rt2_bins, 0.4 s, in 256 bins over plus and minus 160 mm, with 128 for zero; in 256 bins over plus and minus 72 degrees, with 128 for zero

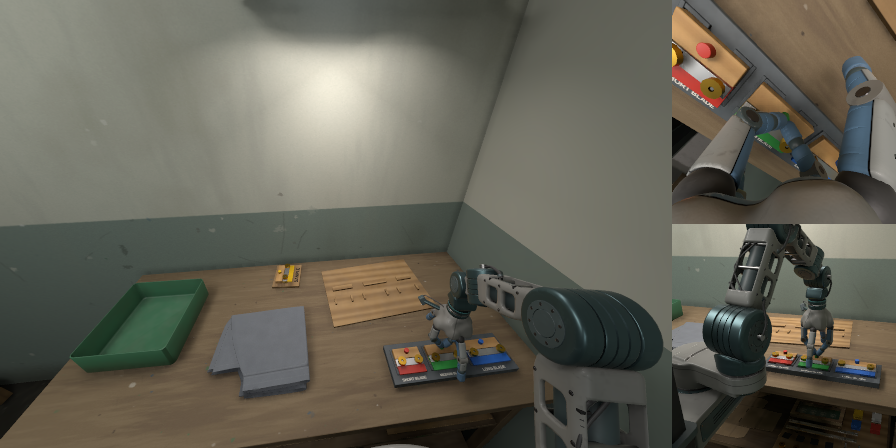R 399 -240 66, 0 0 -100, -1 -100 0, 0, tips 0 -8 157, 97 0 156, 0 7 157, -98 0 155. Base. Camera 29 152 769, 85 -10 -52, -12 -99 0

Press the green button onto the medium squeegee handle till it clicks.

0 129 128 127 128 128 128 255 128 128 128 128 128 128 128 128 128 128 128 128 128 128 128
